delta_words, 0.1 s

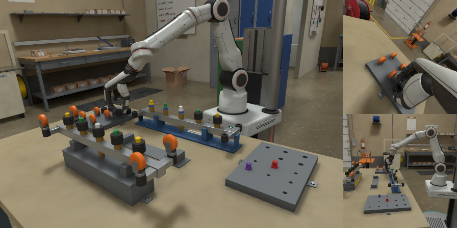R -260 347 1064, 0 100 0, -94 0 33, 22, tips 21 42 176, 34 86 178, 9 86 178, -14 57 87, -30 57 79. Base. Camera 402, -2 33 94, 100 5 0

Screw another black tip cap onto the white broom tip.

R right 2 up 19 near 1 ccw 1 close 15t502516496i499491497m500492497r500501496l500501497 B500500500
